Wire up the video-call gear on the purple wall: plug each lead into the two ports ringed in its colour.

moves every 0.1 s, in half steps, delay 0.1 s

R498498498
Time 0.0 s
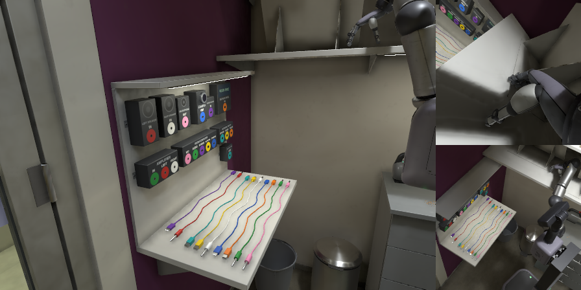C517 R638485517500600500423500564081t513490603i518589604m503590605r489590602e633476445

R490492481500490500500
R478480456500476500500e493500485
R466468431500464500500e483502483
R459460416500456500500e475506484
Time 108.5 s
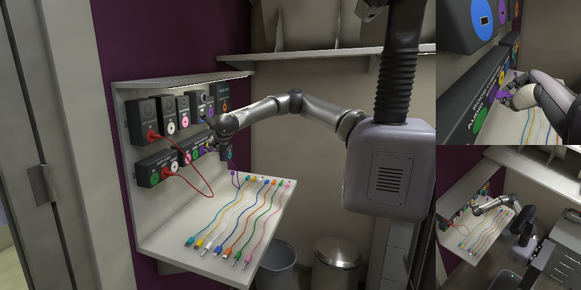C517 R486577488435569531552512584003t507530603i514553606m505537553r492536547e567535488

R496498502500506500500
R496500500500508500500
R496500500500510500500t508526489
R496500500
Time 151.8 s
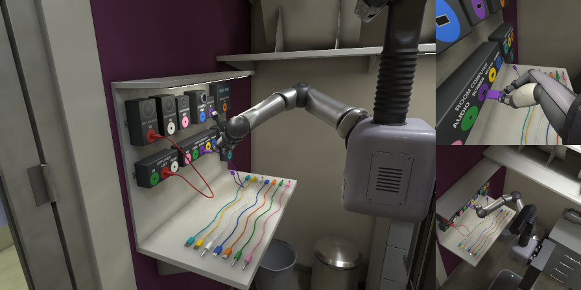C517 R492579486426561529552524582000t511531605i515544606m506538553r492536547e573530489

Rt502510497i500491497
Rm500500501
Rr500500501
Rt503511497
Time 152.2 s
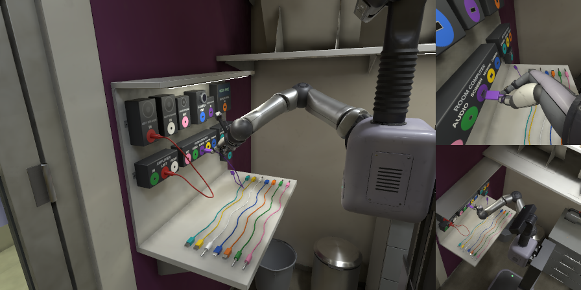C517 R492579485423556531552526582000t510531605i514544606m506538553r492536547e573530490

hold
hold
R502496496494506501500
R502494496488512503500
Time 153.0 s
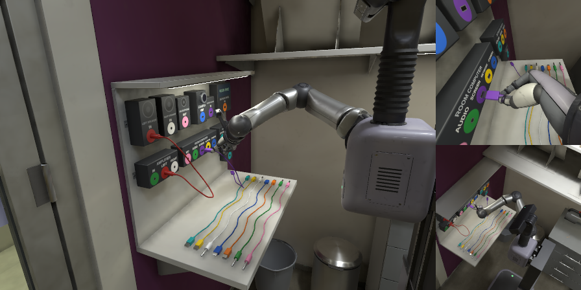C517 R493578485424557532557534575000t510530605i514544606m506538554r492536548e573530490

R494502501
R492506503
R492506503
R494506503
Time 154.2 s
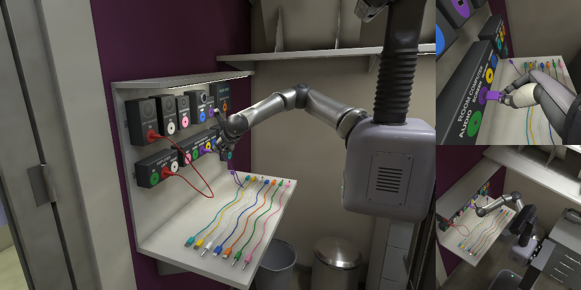C517 R491579486425557532558537573000t510530605i514544606m506538555r492536548e573531489

Rt503511497i501491497
R494500499
R490500499t503512496i501489496e494508499
R486500501t504510497i502490497
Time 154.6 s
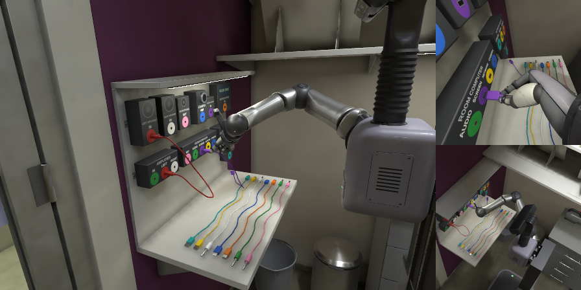C517 R491579486425557532558537572000t510531605i514545606m506538554r492536548e573531489

R484500503t504512496i502489496
Rt504513496i502487495r500500499
Rt504514496i502486495
Rt505516495i503485494m500500499
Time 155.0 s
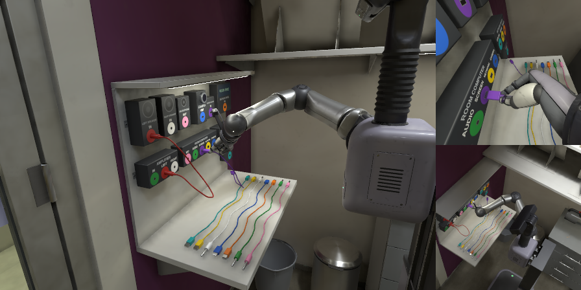C517 R490579486425558532558537572000t509531605i514544606m506538554r492536548e572532489

R490502501t505518494i503484493
Ri503483493
Rt506517494
hold
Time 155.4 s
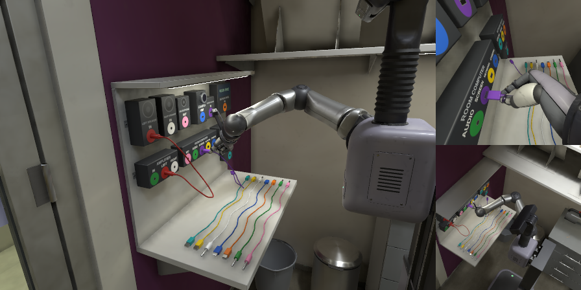C517 R490579486425558532559537572000t508533605i514545606m506538553r492536547e572532489

hold
R484500503t506519493i503479491
R476502504
R469502507
R465502507
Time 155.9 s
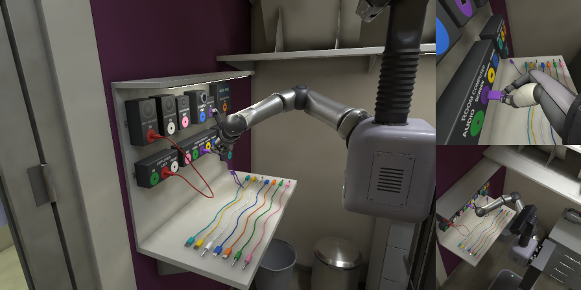C517 R490579486425558532559537572000t508533604i514545606m506538553r492536547e571532489

R467502507
hold
hold
hold
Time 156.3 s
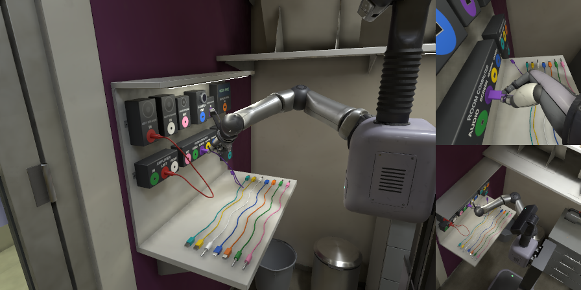C517 R488578487425558532559536572000t507534604i514546606m506538553r492536547e570532488

hold
R490502501
R500500498t507518493
R502500498t506511496i502485494m500500502r500500501
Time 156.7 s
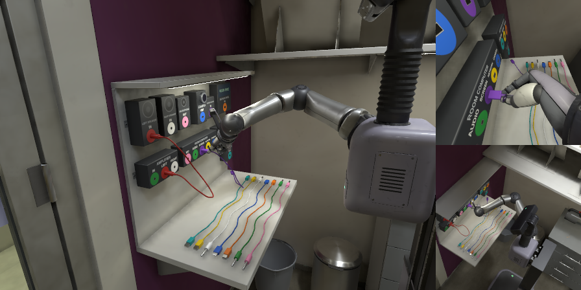C517 R488578487425558532559537572000t507534604i514546606m506538553r492536547e569532488

R502500496t505499499i500499498m500499506r500499504
Rt505491500i499508499r500500506
Rt505490500i499510499m500500505r500498507
Rt504490500i499510499m500500502r500499504
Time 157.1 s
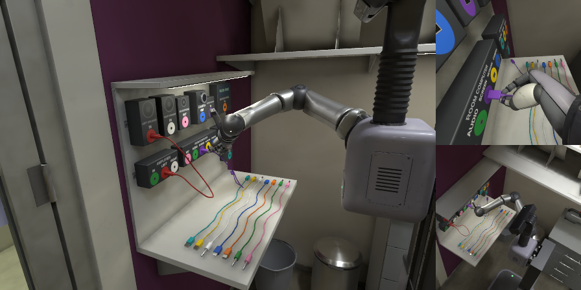C517 R489579487425558532558537572003t510529604i513551605m506537559r492535553e571532489

Rt504491501i500505500m500500502r500499503
Ri500501500m500500502
R504498496500500498500t500500501
R521492490503494494500t499502500m500500502
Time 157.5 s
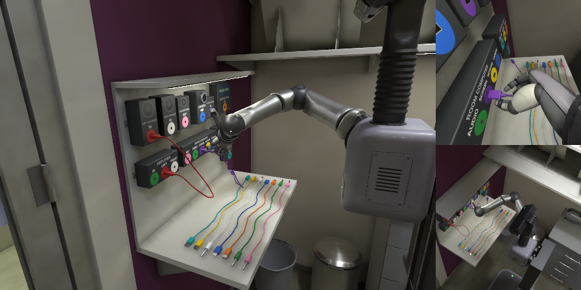C517 R488579487425557532558537572014t514520605i513556605m506537561r492534556e571532489

R542484483505488488500t499503500
R560480481510480481500
R572478482514474475500t499503500i500498501
R575482490517470469500t500505499i501497500r500500499
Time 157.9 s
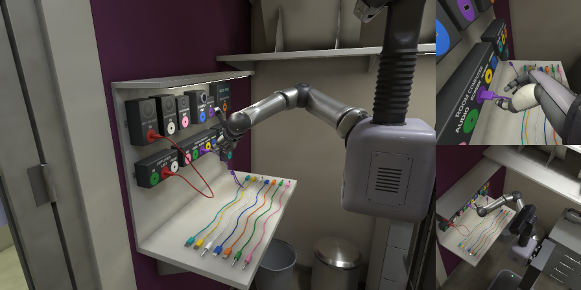C517 R494577485426561529556531577011t513523605i513556605m506537562r492534556e574530490

R574488500519466467500t500502500i500498500
R569494514519464465500
R564500524519464465500
R557506533519464465500r500500501
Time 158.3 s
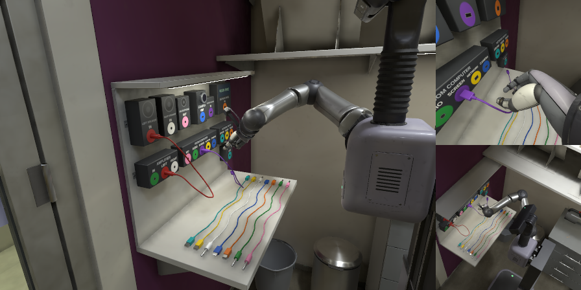C517 R506575485433571522545514588007t513526605i513554605m506537562r492534555e584528493

R551512538521464466500
R545516542521464466500
R540520544521464466500e565530518
R536522545523464466500
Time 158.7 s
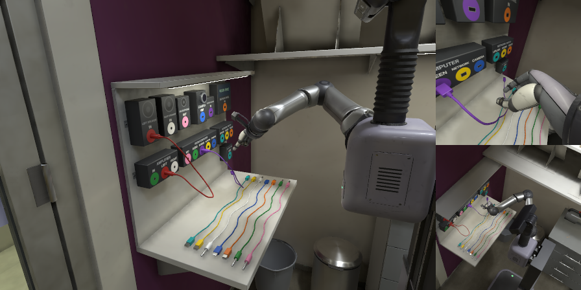C517 R514578491442580518528498596007t513525605i513554605m506537562r492534556e595530496

R534524545523464466500
R532526547525466466500
R530526547525466466500
R530528547525468464500
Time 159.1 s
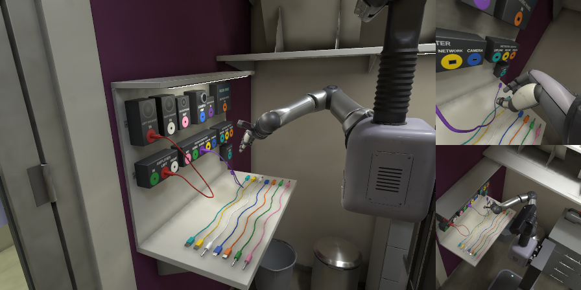C517 R520582499454587519508483598007t513525605i513554605m506537562r492534556e604534498

R530530545525468464500
R528532545525470464500
R528534545527470464500
R528536545527470464500
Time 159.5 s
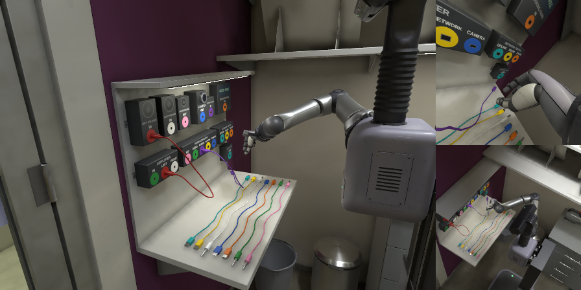C517 R524587506467591524487470595007t513525605i513554605m506537562r492534556e611539499

R528538543527470464500
R529540541527470464500
R529542539527470464500
R529544535527470464500
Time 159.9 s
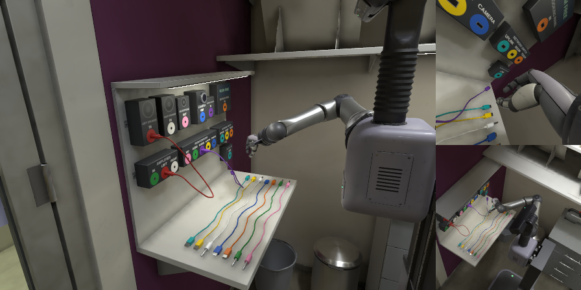C517 R529593513480592533466462586007t513525605i513554605m506537562r492534556e617543499

R527544534527470464500
R527546532525470464500
R525548532525468464500
R523550532525468464500
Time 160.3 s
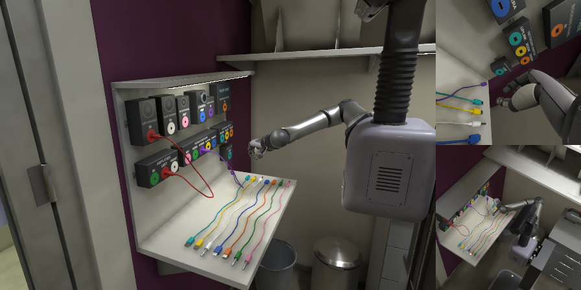C517 R534599519491590544446459573007t513525605i513554605m506537562r492534556e622548499

R519552532525466464500
R513552533525466466500
R505552535523464466500
R493546538523464468500
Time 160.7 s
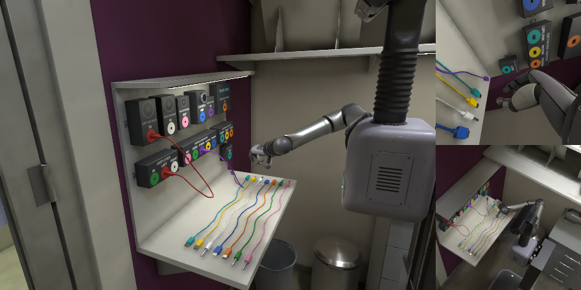C517 R537607525498584554427462556007t513525605i513554605m506537562r492534556e625552498

R481542538523464468500
R469532537523462470500
R459526537523462470500t500496500i500504500
R451520536523460470500t500495500i500505500e439472511
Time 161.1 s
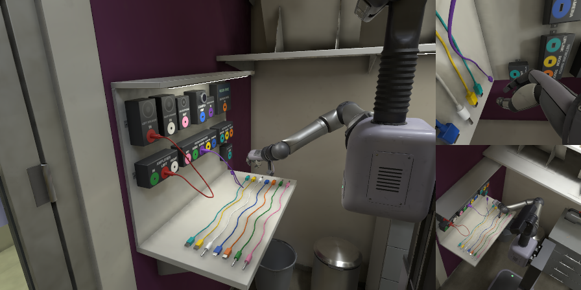C517 R534613532501577564412470537007t513525605i513554605m506537562r492534556e622550499

R447516536523460470500
R443512535522460472500
R441510535522460472500
R439510535522462474500
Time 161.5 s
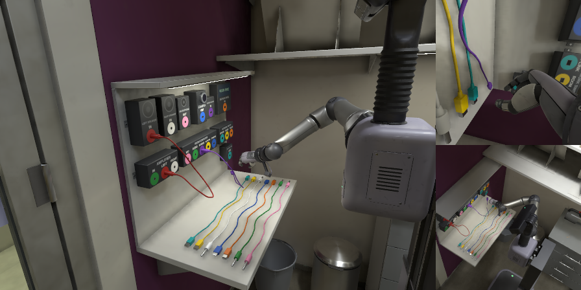C517 R525616538497568574402483511015t513521605i513558605m506537562r492534556e609544500

R441512537522462474500
R445516535520464476500
R453520534518470479500
R470516524511478487500
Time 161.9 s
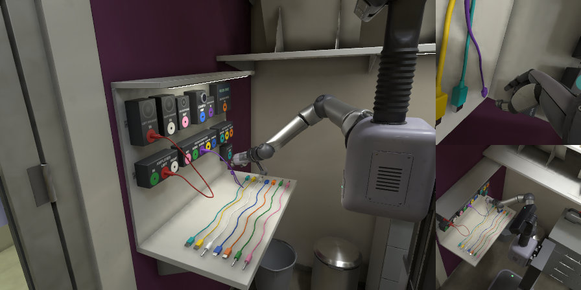C517 R517618544491561579400495493015t513521605i513558605m506537562r492534556e601543500

R483510513507488493500
hold
hold
hold
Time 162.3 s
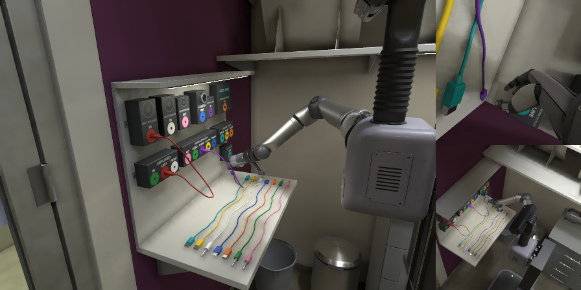C517 R514620546488558581401500486015t513521605i513558605m506537562r492534556e596543500

hold
R497516516500504500500
R495534534500508500500
R492548542500508500500
R495552540500508500500
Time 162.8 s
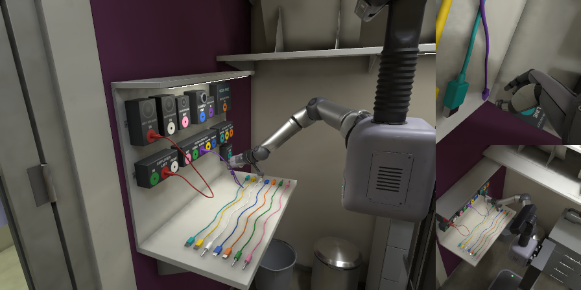C517 R513623549490558581401500488015t513521605i513558605m506537562r492534556e594545500

R495548530
R498542520
R499528510
hold
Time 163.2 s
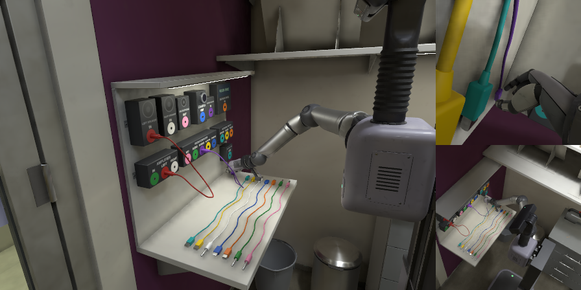C517 R513631554492558581400500491015t513521605i513558605m506537562r492534556e588552499

hold
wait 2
Rt500506500i500496500
hold
Rt500506500i500495500
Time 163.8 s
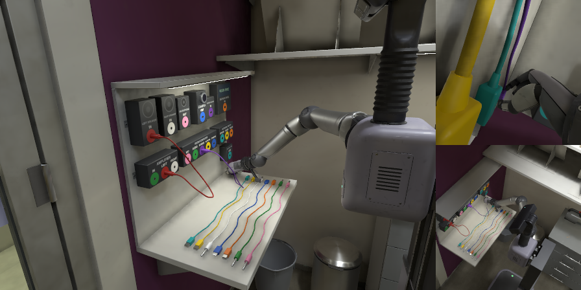C517 R513632555492558581400500491014t513521605i513558605m506537562r492534556e588553499

Rt500506500i500495500
Rt500506500i500495500
Rt500504499i500497499r500500499
Rt501508497i501492497m500500498r500500498
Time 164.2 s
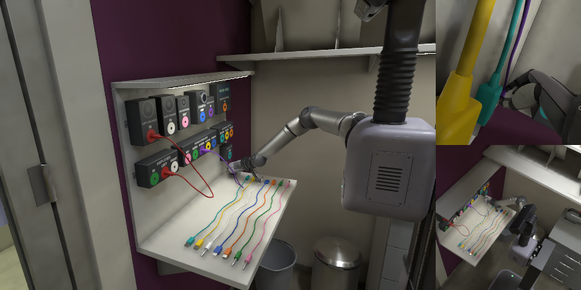C517 R513632555492558581400500491007t512526605i513554606m506537562r492534556e588553499

Rt501512496i502489496m500500497r500500497
Rt501511496
R502490496t501512496i502488497m500500497r500500498
R506482495m500500497r500500498
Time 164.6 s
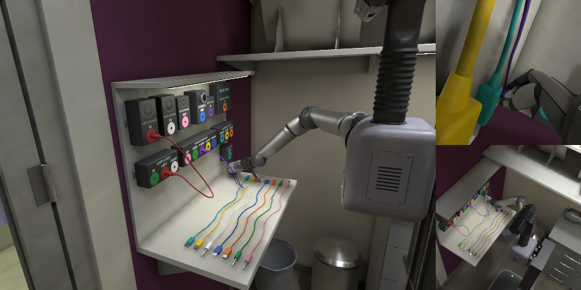C517 R513632555492558581400500491005t512527605i513553605m506537560r492534553e588553499

R515472489r500500498e530480505
R523466486m500500497r500500498e538478507
R521472488
Ri502488496m500500497r500500498
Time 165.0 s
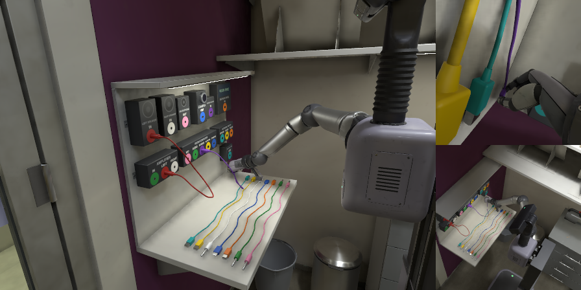C517 R514629554492558581400500491005t513528604i513553606m506537557r492534551e591551499

hold
hold
Rm500501498r500501498
R502498498
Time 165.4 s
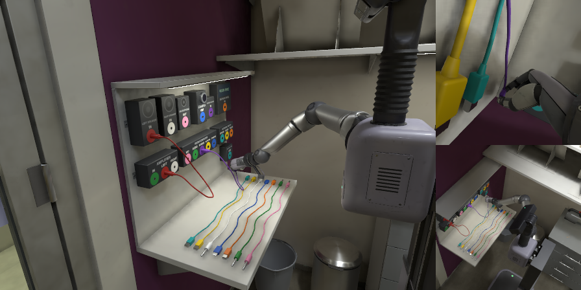C517 R516627553492558581400500491005t512528604i513553605m506537554r492534549e593549500

R504494496t502514495i502487495
R513476487500494502500t502516495i502485495r500501499
R524454474499486506500
R531434461499474510500
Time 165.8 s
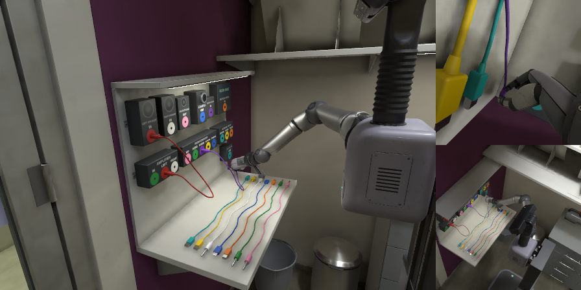C517 R517625552491558581401500489005t513528604i514553605m506538552r492535547e594549500

R534422451499466514500i502484494
R529418446499458516500
R521414444496454518500
R513416445496452520500
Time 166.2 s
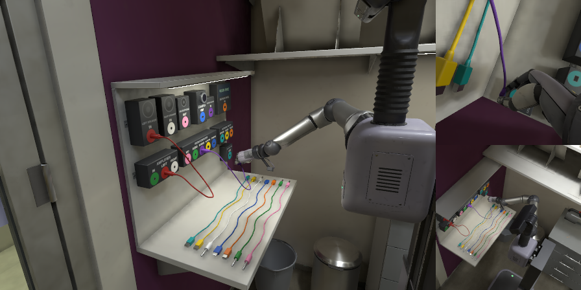C517 R521614546474557577404493472005t513528605i513553605m506538552r492536547e611547500

R507414444496452522500
R501414444496452522500
R497410444498452522500
R491404439496452522500
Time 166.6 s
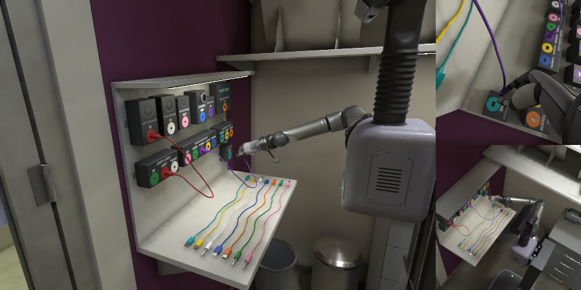C517 R521602537449555566415482450005t513528605i513553605m506538552r492536547e627554497

R487398435498452520500
R482388428499454516500
R480382424503454510500
R477378420508456501500
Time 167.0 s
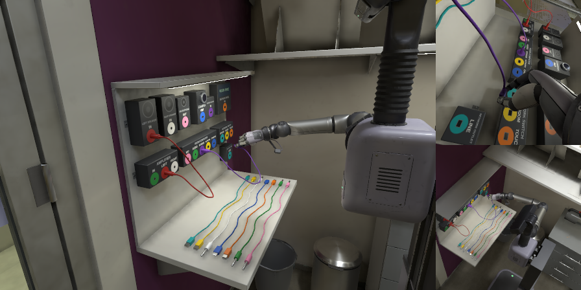C517 R519586527429549551432474431005t513528605i513553605m506538552r492536547e632559495

R477378418515460493500
R477376416519462484500
R477374420522466476500
R472374429522470474500
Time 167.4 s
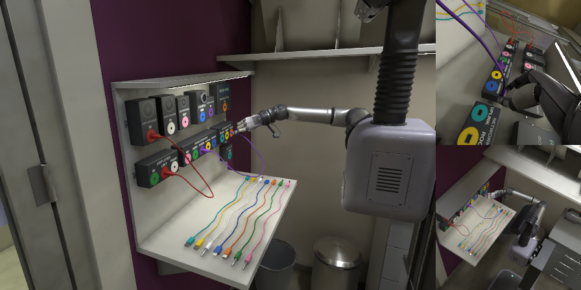C517 R515567514421549538448481416005t513528605i513553605m506538552r492536547e631556496

R465378443520474474500
R451400466514482481500
R441424487
R450456498
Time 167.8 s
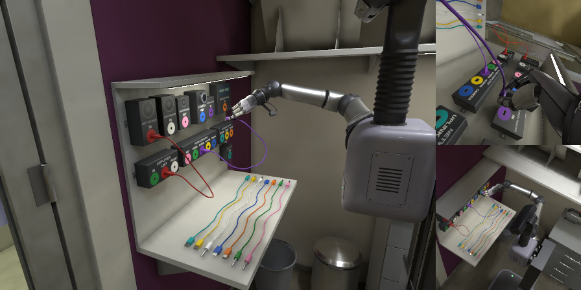C517 R510550506423555533458496409005t513528605i513553605m506538552r492536547e622543498

R466476501
hold
hold
hold
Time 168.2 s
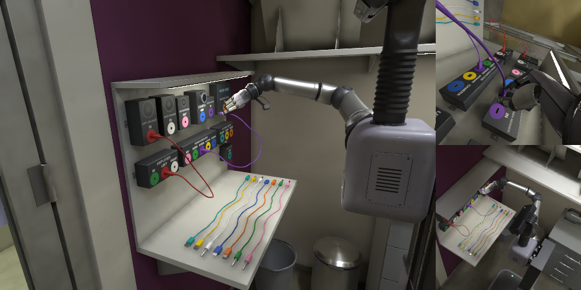C517 R504546507424556532459497409005t513528605i513553605m506538552r492536547e616535498

hold
R500500498
hold
hold
hold
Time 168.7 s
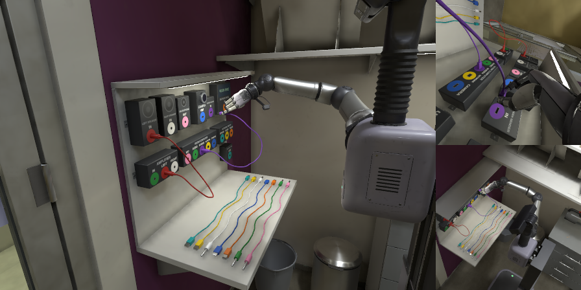C517 R504546507424556532459497409005t513528605i513553605m506538552r492536547e615535498

hold
hold
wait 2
R483500515502502500500
R467502529504502500500
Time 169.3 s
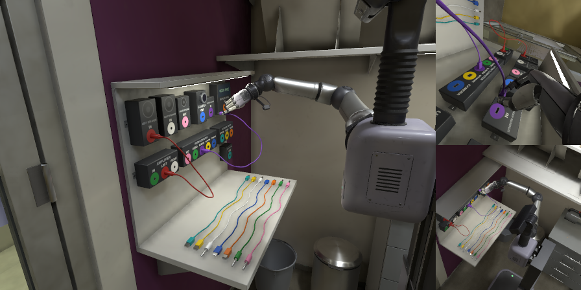C517 R504546507424556532459497409005t513528605i513553605m506538552r492536547e615535498

R459502533
R462502525
R473500514
R482498504
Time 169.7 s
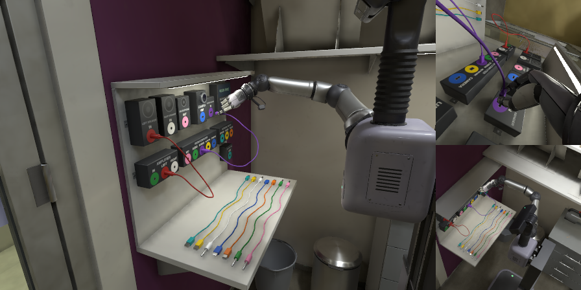C517 R499547511424556533459498409005t513528605i513553605m506538552r492536547e610533498

R486498499
R490498497
R492498497
R494498499
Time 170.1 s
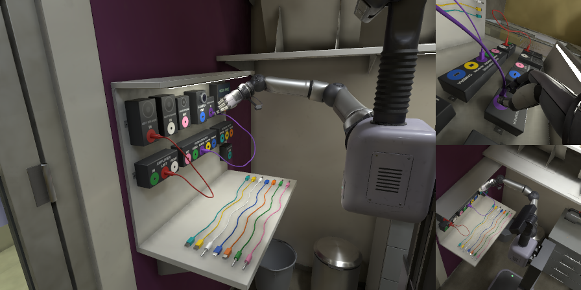C517 R497547512424555534459498409005t513528605i513553605m506538552r492536547e607532498

hold
hold
Rt500516494
hold
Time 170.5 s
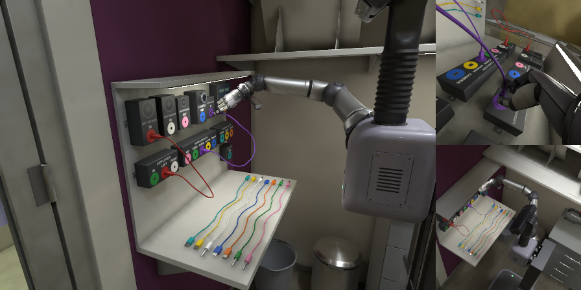C517 R497546512424555533459498409005t513528605i513553605m506538552r492536547e607532498

hold
hold
R496500500
hold
